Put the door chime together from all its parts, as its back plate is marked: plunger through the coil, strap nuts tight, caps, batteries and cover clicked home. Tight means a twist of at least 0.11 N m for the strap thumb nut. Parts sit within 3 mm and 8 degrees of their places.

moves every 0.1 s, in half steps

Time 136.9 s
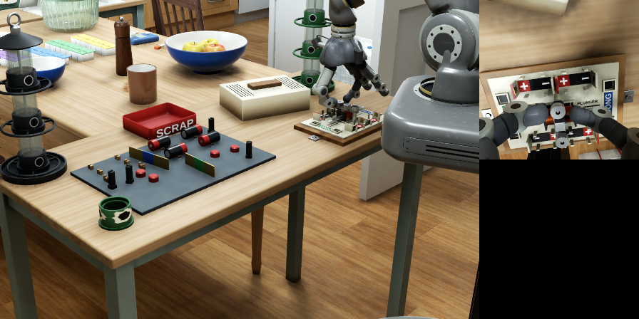C524 R562645655503600503580496560024t500475658i530623658m500522660r470623658e563496595

R507496490500464500500r500501499
R516498482500484500500i500502498
R524500476498496501500i500503497
R530500469498498501500
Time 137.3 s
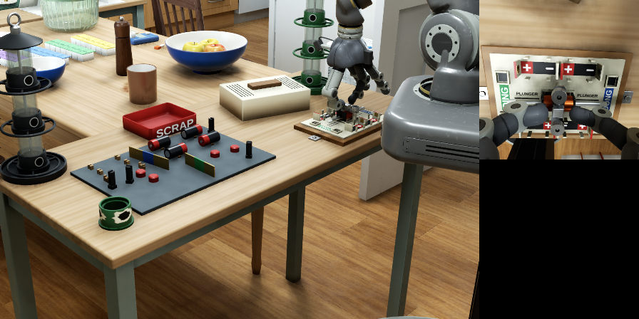C524 R566645650502600503572496569024t500475658i530621660m500522660r470625657e567494594

R529502471500488500500i500505496
R520502477500474500500
R512504488499464498500i500503497
R505504496499462498500
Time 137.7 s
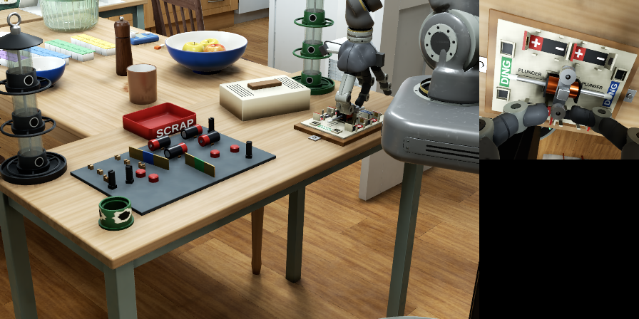C524 R570645646502600503555496583024t500475658i530625657m500522660r470625657e572492593

R500502500500472500500
R500500500
R500500500500498500500
hold
hold
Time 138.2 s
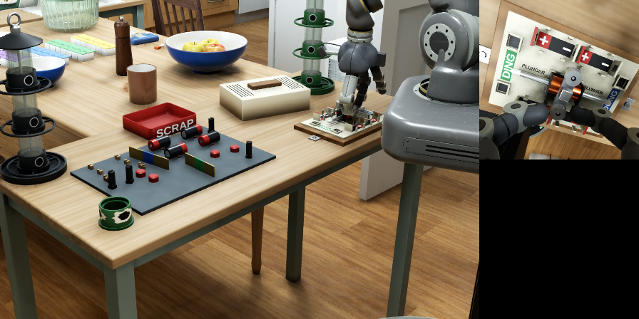C524 R570646646502600504547496588024t500475658i530625657m500522660r470625657e573491594

Rt500505500m500495500
hold
Rt500505500
Rt500501500m500495500
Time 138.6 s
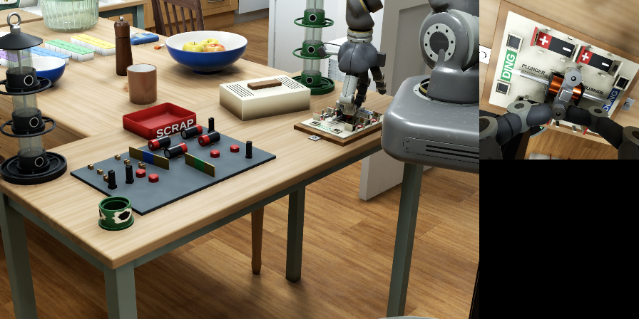C524 R570645646502600504548496588015t500479658i530625657m500518660r470625657e573491594

Rt500498500
Rt500502498i500499501m500496498r500499501
Rt500510494i500494505m500486491r500494505
Rt500517491i500493506m500477485r500493506
R499500498500506500500t500517490i500492506m500475483r500492506
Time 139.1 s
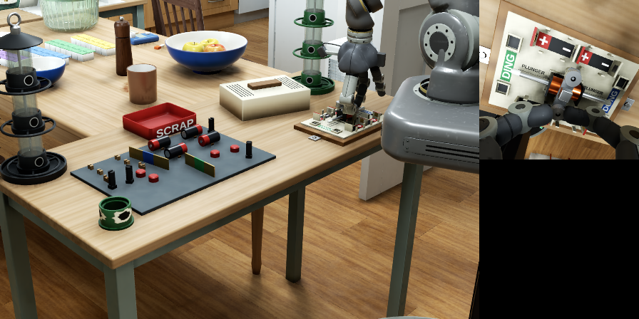C524 R570646646502600504548496588011t500480657i530619661m500515659r470619662e573491594

R501500497500518500500t500518491i500492506m500474484r500492506
R502500499500528500500i500492506m500473483r500492506
R502500499500534500500i500492505r500492505
R503500497500538500500i500492505r500492505
